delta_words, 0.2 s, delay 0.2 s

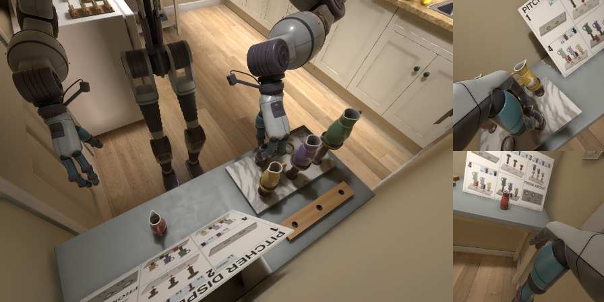R -373 615 365, 23 97 0, 20 -5 -98, 119, tips 21 -14 152, 30 130 154, 6 130 155. L 153 534 391, -1 100 0, -42 -1 91, 15, tips 21 -40 153, 29 -78 155, 6 -73 153. Base. Camera 640, 6 82 57, 100 -7 0

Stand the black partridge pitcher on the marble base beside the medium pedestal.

R right 0t500500500i500500500m500500500 L down 3 tipright 1 close 15t503490497i500510497m500500500 B500500500
